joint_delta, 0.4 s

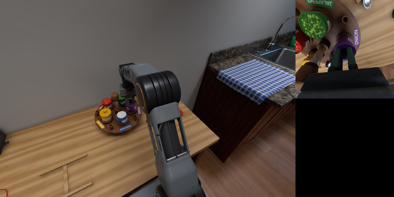R joints 6 31 85 0 65 13, 568 -47 140, 0 1 -100, -33 -94 -1, 16. Torso joints 475. Base. Camera 15 128 660, 67 -34 -66, -46 -89 0

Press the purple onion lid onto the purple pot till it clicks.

R500506506499488501492 B500500500
